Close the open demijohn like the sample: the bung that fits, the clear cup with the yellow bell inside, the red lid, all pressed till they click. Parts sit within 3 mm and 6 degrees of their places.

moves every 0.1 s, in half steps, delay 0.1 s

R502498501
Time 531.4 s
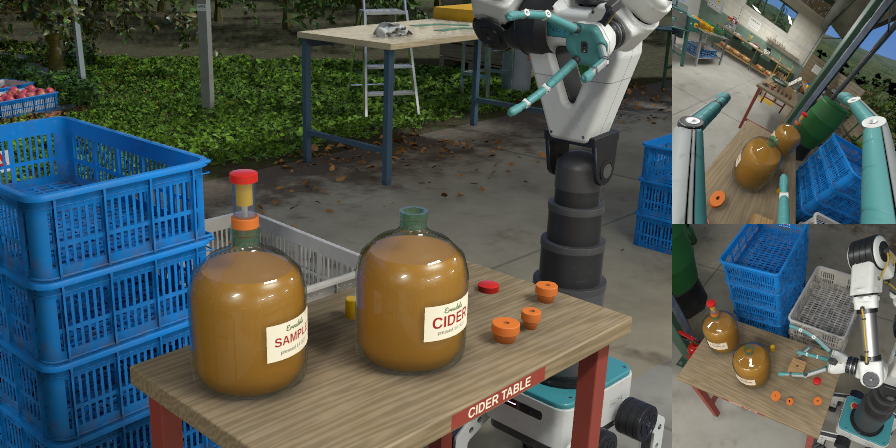C519 R585557624428518433431497572175t500404700i583548700m417548700e577480691

R502500501
Re504496495
Re509490488
R504500501e517482484
Re520480481
Re520480481
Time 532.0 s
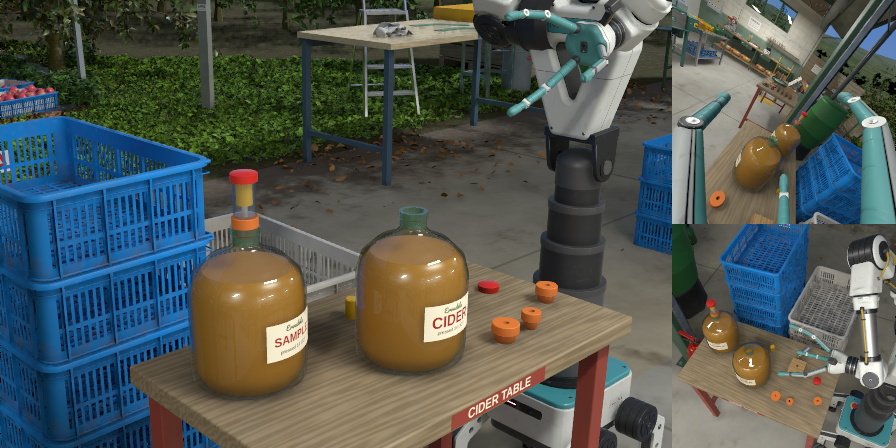C519 R584557625428518433431497572175t500404700i583548700m417548700e578479689

R502500501e517480482
R502498501e514484485
R502496501e508488492
hold
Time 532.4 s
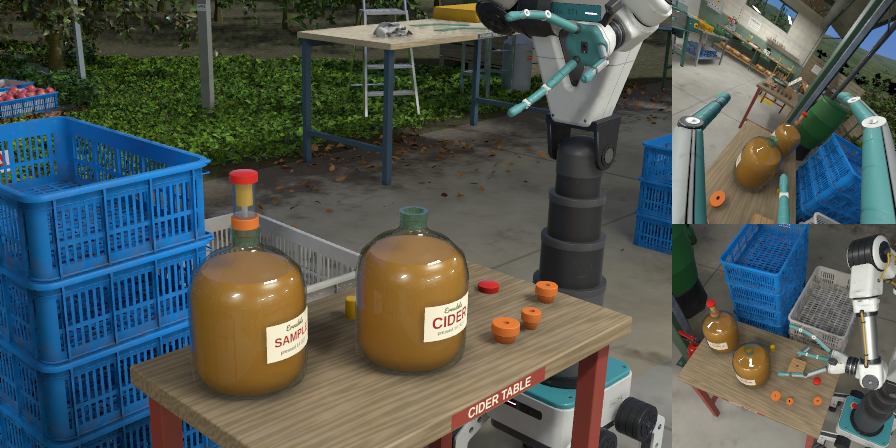C519 R585558625428518433431497572175t500404700i583548700m417548700e581476687

hold
hold
R495522503496500491500t500503500i498499500m502499500
R488550507493498479500t500508500i493496500m507496500
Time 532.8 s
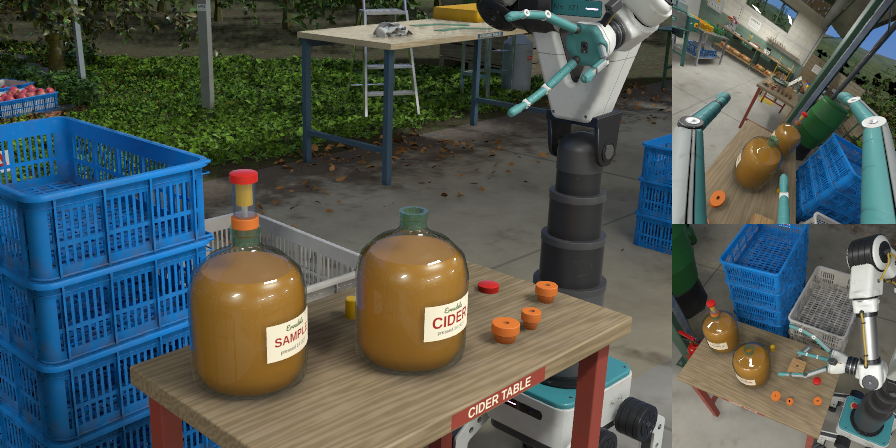C519 R585558624429518433431497572175t500404700i583548700m417548700e582475686

R482584514487498463500t500512500i490494500m510494500
R482604520484500452500t500511500i490494500m510495500
R490616528483502441500t500511500i491495500m509495500
R501622535483502435500t500511500i490495500m509495500
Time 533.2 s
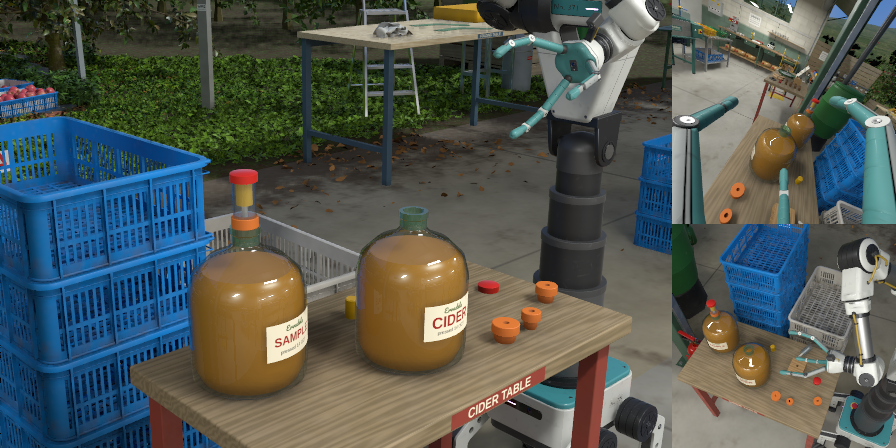C519 R582571626433527431432515572152t500418700i571541700m429541700e576480683

R509620542484506431500t500511500i491495500m509494500
R516620546485508427500t500511500i491495500m509494500
R524616550487512428500t500501500i499499500m501499500
R529614554487514426500t500514501i481489501m518490501e424598483
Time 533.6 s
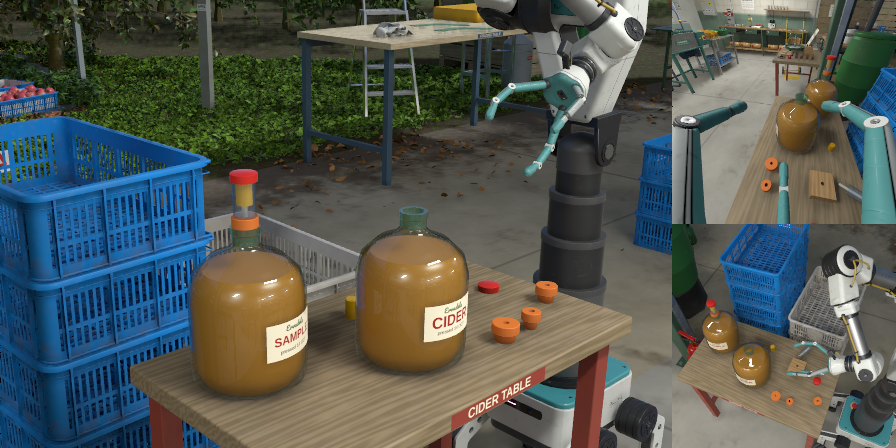C519 R584591632444543429445545571125t500432700i560535700m440534700e564493678

R534612557490516429500t500502500i499499500m501500500e431602485
R537610560492518429500t500503499i498499499m502499499e436606491
R541608561494520430500
R543606564498520433500
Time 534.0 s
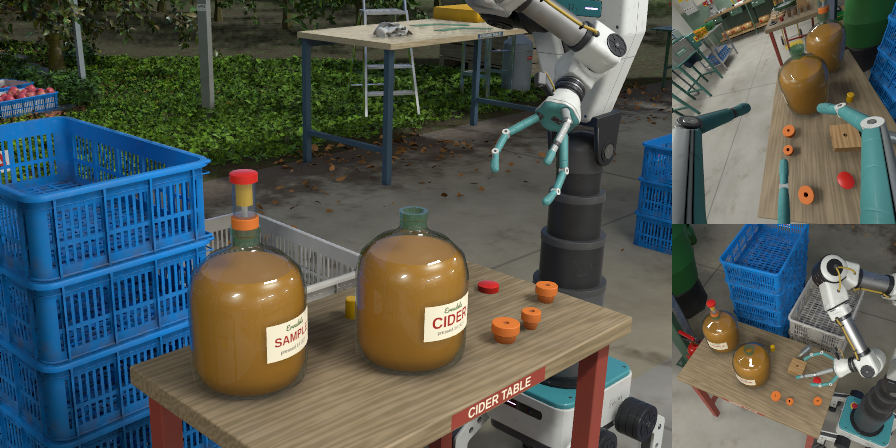C519 R590610641458559430473565571116t500436700i556532700m444532700e553509675

R545606564499522435500
R547608565502522440500e450624509
R547606556502520447500e461622512
R543602547504518455500e476608512
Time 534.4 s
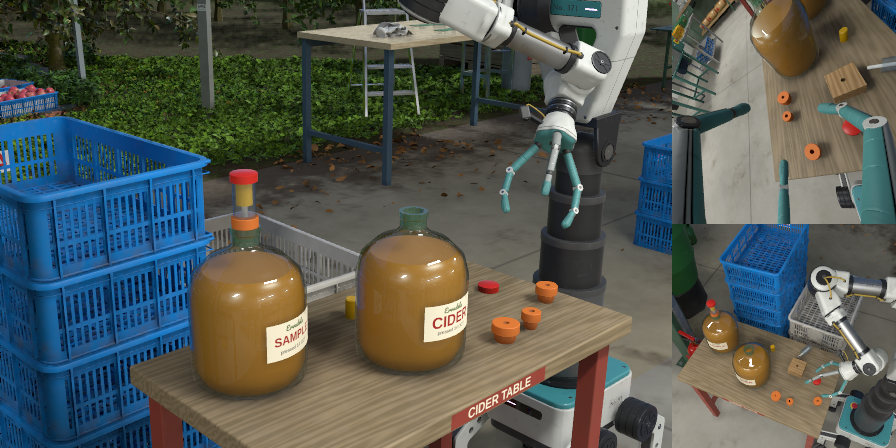C519 R597628651473570434506570571116t500436699i556532699m444532699e545529675

R533588532504512472500e487592509
R522572517502506484500e499566504
R513546506
R508524502
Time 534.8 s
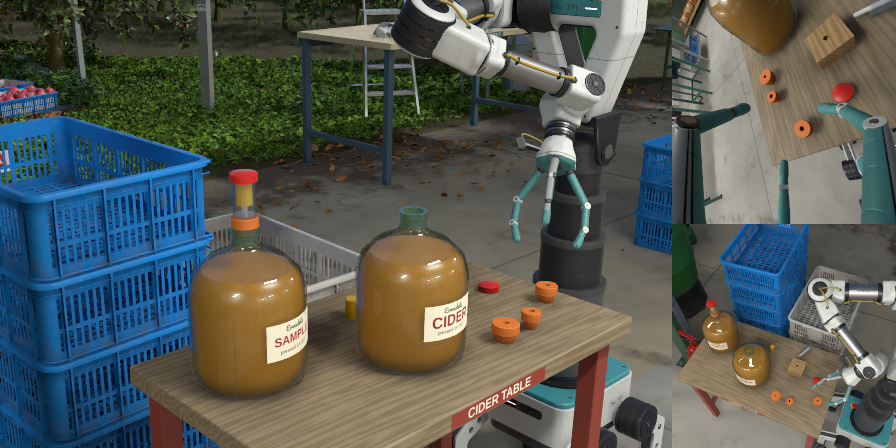C519 R602642656480575436522567571116t500436699i556532699m444532699e542545676

hold
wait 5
R504498499
hold
hold
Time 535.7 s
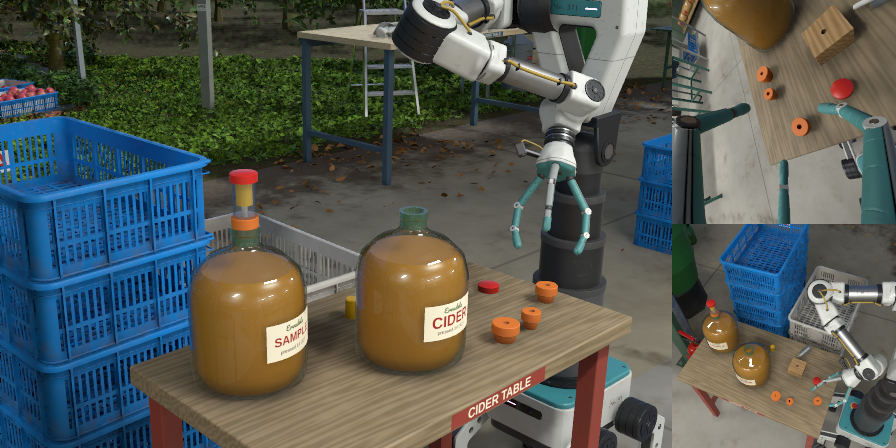C519 R603644656481575436522566571116t500436699i556532699m444532699e543547676

hold
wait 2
R504524485t500506500i495497500m505497500
R505552468t500512500i490494500m510494500
R504582462t500513500i489494500m511494500e513544499
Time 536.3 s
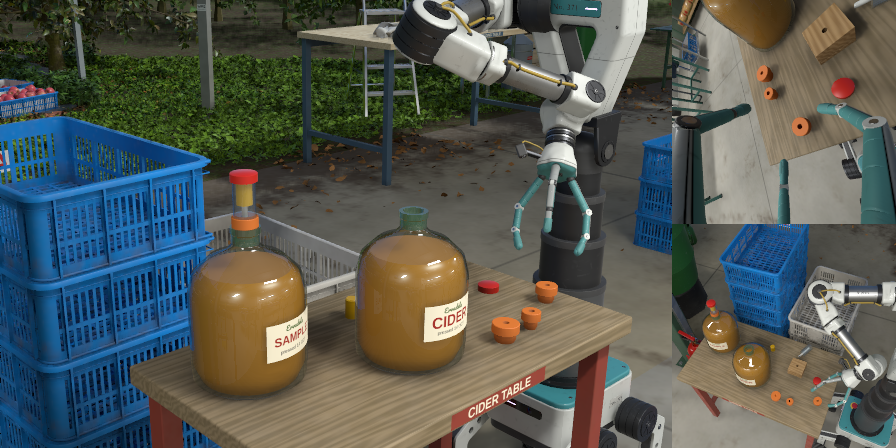C519 R603645655481575436522566571110t500439699i553531699m446531699e543548676

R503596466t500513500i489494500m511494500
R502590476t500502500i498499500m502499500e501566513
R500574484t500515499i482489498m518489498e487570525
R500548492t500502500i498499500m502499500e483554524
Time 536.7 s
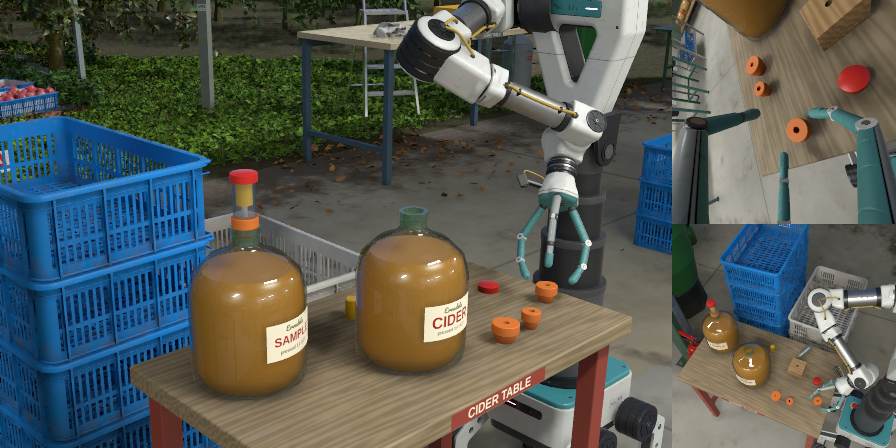C519 R603660650481575436522567571085t500452699i543525699m457525699e545556676

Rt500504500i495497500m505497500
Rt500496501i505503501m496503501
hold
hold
